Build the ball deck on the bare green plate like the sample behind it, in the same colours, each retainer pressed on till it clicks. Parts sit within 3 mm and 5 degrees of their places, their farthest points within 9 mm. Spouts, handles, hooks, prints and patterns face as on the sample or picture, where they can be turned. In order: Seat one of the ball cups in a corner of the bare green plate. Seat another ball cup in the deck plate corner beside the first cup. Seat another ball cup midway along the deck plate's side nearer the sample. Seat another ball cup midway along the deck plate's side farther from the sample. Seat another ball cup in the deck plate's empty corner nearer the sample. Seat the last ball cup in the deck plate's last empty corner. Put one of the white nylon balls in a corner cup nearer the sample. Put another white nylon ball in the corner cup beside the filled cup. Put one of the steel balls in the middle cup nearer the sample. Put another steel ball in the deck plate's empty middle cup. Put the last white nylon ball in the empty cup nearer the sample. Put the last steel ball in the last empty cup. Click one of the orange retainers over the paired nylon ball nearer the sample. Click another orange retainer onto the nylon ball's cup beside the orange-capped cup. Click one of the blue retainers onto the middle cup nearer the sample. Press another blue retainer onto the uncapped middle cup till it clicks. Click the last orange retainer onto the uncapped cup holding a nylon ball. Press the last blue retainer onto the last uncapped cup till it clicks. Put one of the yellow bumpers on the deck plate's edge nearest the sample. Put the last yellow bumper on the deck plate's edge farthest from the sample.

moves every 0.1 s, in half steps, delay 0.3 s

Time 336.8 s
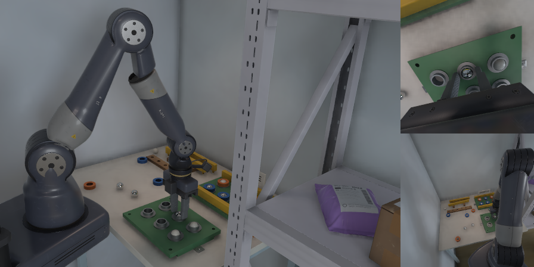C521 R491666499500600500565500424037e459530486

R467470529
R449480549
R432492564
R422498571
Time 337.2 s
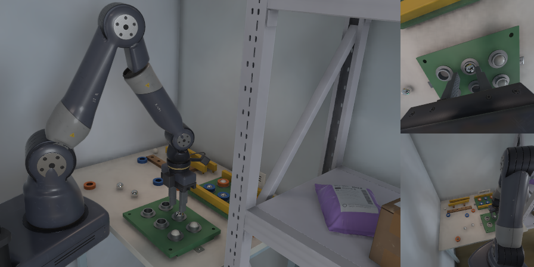C521 R489661501500600500565500424037e454527485

R419500573
R419500573
R418502575
R424506570
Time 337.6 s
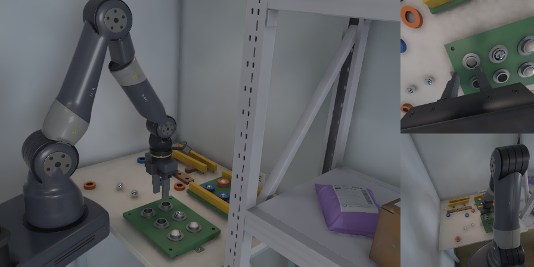C521 R474659515500600500565499424037e445525491

R433514562
R449518546
R473516525
R491510508
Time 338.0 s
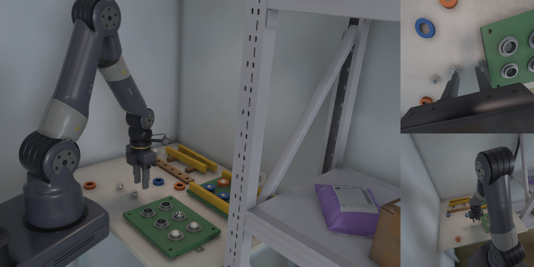C521 R457660531501600499565499424037e436525500

hold
hold
R502500499
hold
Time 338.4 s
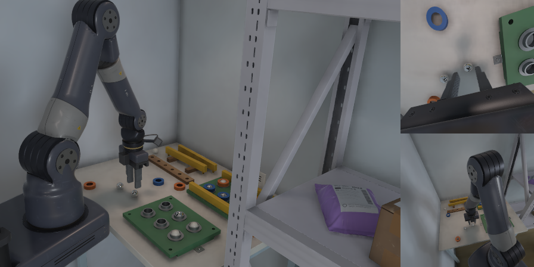C521 R451663536500600500565499424037e434527506

R502512499
R501534497
R499544496
R499536496
R501520497
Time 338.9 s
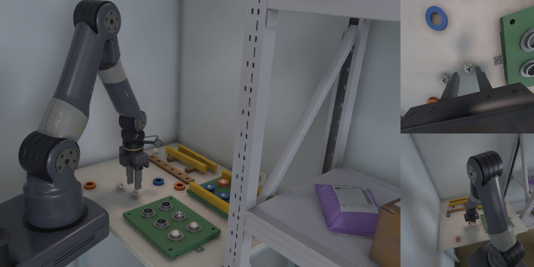C521 R451665536500600500565500424037e435527507

R502508499
hold
hold
hold
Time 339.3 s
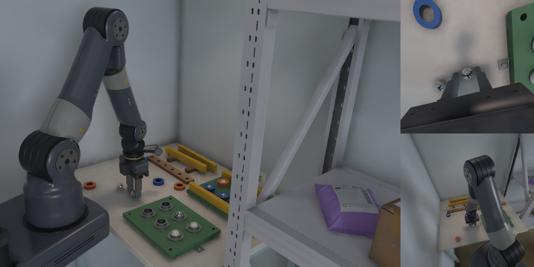C521 R451672535500600500565500424037e439532513

R499498498500500500463
hold
hold
hold
hold
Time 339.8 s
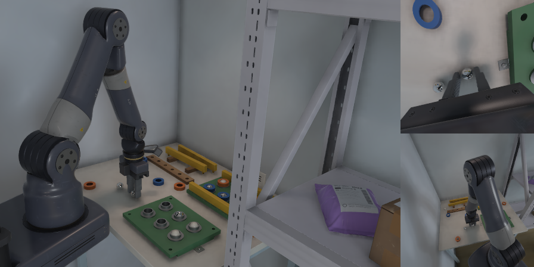C521 R451672535500600500565500424028e439532513

hold
R501484497
R504458495
R513442477
R527438451
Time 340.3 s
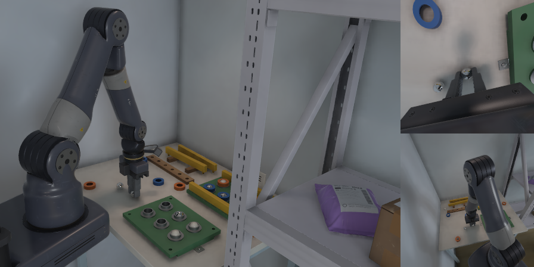C521 R451671535500600500565500424023e439532513

R540448427
R549470414
R551488411
R553496409
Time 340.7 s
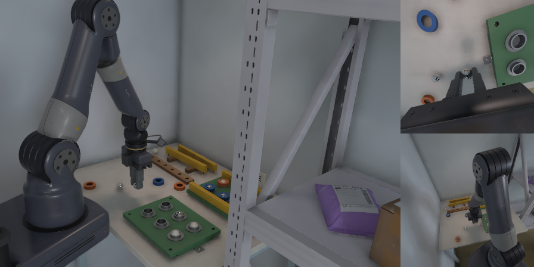C521 R456659528500600500565500424023e435525502

R554500408
R553504407
R550508413
R546514421
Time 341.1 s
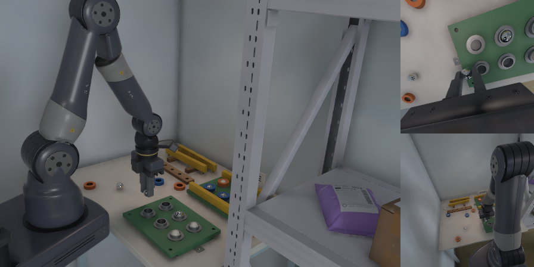C521 R467656509500600501565501424023e438521488

R535516441
R519516468
R507512488
R502506496
